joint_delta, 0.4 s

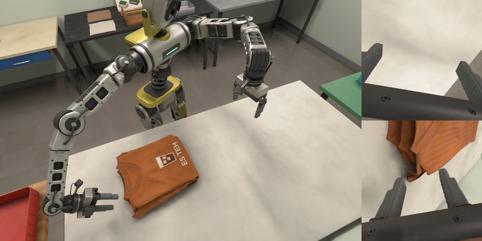R joints 56 83 -119 42 10 83 -66, 284 -590 100, 46 65 -61, 5 67 75, 50. L joints 106 2 -91 59 102 -97 -50, 513 -14 351, 3 1 -100, -95 30 -3, 110. Torso joints 483. Base. Camera 675 -566 912, -43 46 -78, 76 65 -4

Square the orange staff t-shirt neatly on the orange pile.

R498482497496511468628500 L500500500501500500500500 B500500500
